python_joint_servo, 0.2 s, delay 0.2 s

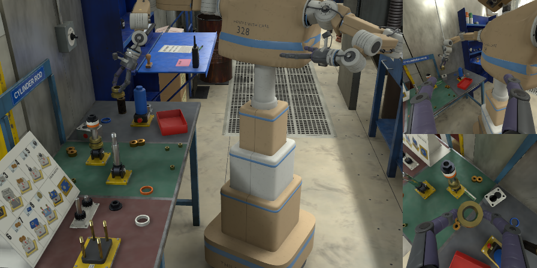R joints 103 62 -116 101 -58 -25 -123, 488 -474 272, 49 -21 -84, -39 -92 1, 42, tips 0 -29 145, 0 30 146. L joints 41 73 -29 103 -67 73 125, 283 257 484, -22 -97 -7, -97 23 -5, 126, tips 0 75 146, 0 -74 147. Torso joints 673. Base. Camera 1861 899 1013, -73 -50 -46, -55 83 -3
right.servo_j([1.797, 1.083, -2.020, 1.761, -1.015, -0.439, -2.142])
right.gripper.move(0.042)
right.move_thumb(0.000, -0.029, 0.145)
right.move_index(0.000, 0.030, 0.146)
left.servo_j([0.713, 1.278, -0.507, 1.791, -1.162, 1.269, 2.180])
left.gripper.move(0.126)
left.move_thumb(0.000, 0.075, 0.146)
left.move_index(0.000, -0.074, 0.147)
torso.move(0.673)
base.move(0.000, 0.000, 0.000)

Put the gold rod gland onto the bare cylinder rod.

right.servo_j([1.803, 1.091, -2.019, 1.774, -1.021, -0.442, -2.138])
right.gripper.move(0.027)
right.move_thumb(0.000, 0.004, 0.131)
right.move_index(0.000, -0.018, 0.122)
left.servo_j([0.700, 1.283, -0.495, 1.799, -1.155, 1.270, 2.185])
base.move(0.062, 0.055, 0.155)
